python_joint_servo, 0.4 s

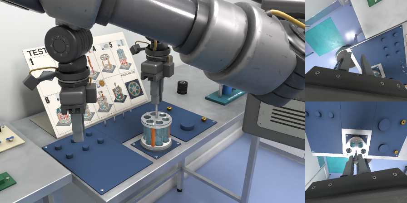R joints 111 -9 -104 100 -69 18 12, 419 59 138, 0 0 -100, 12 -99 0, 14. L joints 123 46 -125 121 -70 14 23, 452 331 145, 0 0 -100, 67 -74 0, 29. Torso joints 775. Base. Camera -13 726 492, 51 -76 -42, -83 -56 1
right.servo_j([1.944, -0.152, -1.810, 1.746, -1.212, 0.312, 0.217])
right.gripper.move(0.014)
left.servo_j([2.148, 0.800, -2.183, 2.116, -1.218, 0.245, 0.399])
left.gripper.move(0.029)
torso.move(0.775)
base.move(0.000, 0.000, 0.000)

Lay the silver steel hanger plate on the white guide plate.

right.servo_j([1.941, -0.155, -1.813, 1.741, -1.212, 0.310, 0.214])
right.gripper.move(0.027)
